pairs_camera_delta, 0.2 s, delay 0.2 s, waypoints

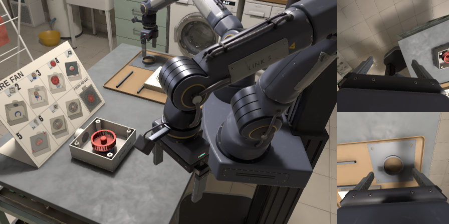R -100 -328 1604, -4 79 61, 38 -55 74, 110. L 16 130 621, -4 79 61, -64 -49 59, 110. Base. Camera 805, 4 -79 -61

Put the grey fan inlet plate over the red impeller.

R: position x=+0 y=+0 z=+5 rotation rx=+0.2 ry=+0.0 rz=+0.1 | L: position x=+0 y=+1 z=+0 rotation rx=-0.1 ry=+0.2 rz=-0.2 | base forward=+0 left=+0 turn_left=+0.0
